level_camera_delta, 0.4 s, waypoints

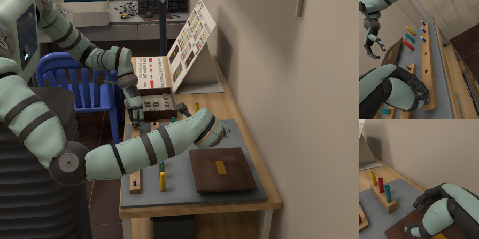R 73 574 926, -32 77 56, 87 0 50, 31, tips 13 18 105, 20 61 105, 5 61 106. L -140 622 1105, 0 100 0, -57 0 82, 0, tips 13 -33 104, 20 -45 105, 5 -45 105. Base. Camera 661, 0 48 88, 100 0 0

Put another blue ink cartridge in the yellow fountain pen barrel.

R500500500499499500501t500500500i500502500m500499500 L505470500499501500499t500497499i500501500m500502499 B501501500
